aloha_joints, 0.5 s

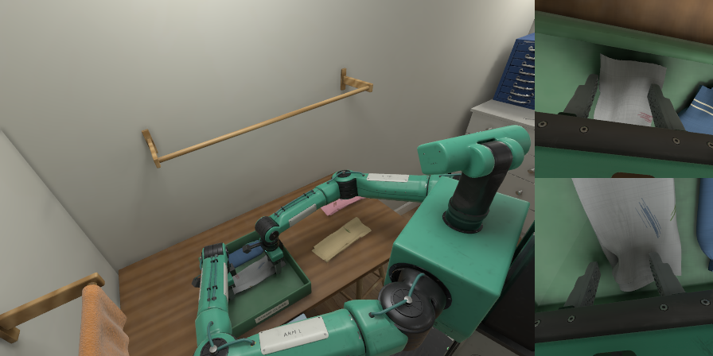R joints 79 -11 -88 68 78 -89 7, 546 209 815, 0 1 -100, 95 -31 0, 62. L joints 92 59 -105 94 90 -76 -73, 608 397 814, 1 0 -100, 95 -31 1, 62. Torso joints 548. Base. Camera 29 605 1730, 61 -52 -60, -71 -69 -13
[1.603, 1.027, -1.828, 1.633, 1.564, -1.329, -1.280, 0.57, 1.374, -0.192, -1.539, 1.188, 1.362, -1.554, 0.120, 0.56, 0.548, 0.000, 0.000, 0.000]

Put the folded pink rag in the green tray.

[1.650, 1.039, -1.793, 1.650, 1.590, -1.404, -1.281, 0.57, 1.418, -0.189, -1.495, 1.209, 1.389, -1.607, 0.131, 0.56, 0.548, 0.000, 0.000, 0.000]
